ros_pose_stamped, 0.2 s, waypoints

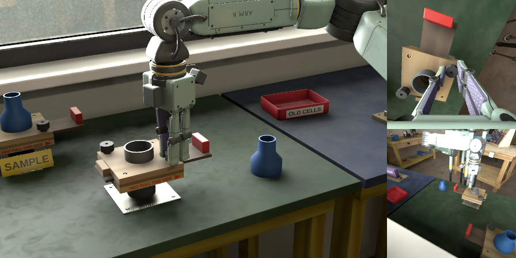R 467 454 104, 0 0 -100, -79 -62 0, 25. Camera -446 494 542, 91 -8 -40, -10 -100 -2
pose: {position: {x: 0.4665, y: 0.4543, z: 0.1037}, orientation: {x: 0.900, y: -0.437, z: -0.001, w: 0.002}}
gripper: {position: 0.0245}

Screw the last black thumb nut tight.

pose: {position: {x: 0.4659, y: 0.4531, z: 0.1028}, orientation: {x: 0.892, y: -0.452, z: -0.001, w: 0.002}}
gripper: {position: 0.0157}
